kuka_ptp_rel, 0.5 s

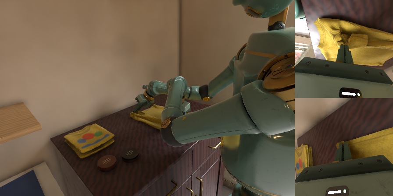R joints 38 28 -25 81 48 -74 -108, 641 -299 45, 65 5 -76, -39 -83 -39, 3. L joints 58 -12 -73 83 87 -111 6, 347 -184 68, 1 -26 -97, 91 -39 11, 2. Torso joints 400. Base. Camera 197 589 487, 35 -87 -35, -93 -36 -6

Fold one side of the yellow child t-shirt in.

R: PTP_REL {A1 -0.70, A2 0.25, A3 0.51, A4 0.11, A5 0.58, A6 1.85, A7 -0.58}
R: GRIP(4.4)
L: PTP_REL {A1 -0.02, A2 1.43, A3 0.22, A4 1.24, A5 0.45, A6 -0.17, A7 -0.19}
L: GRIP(0.0)
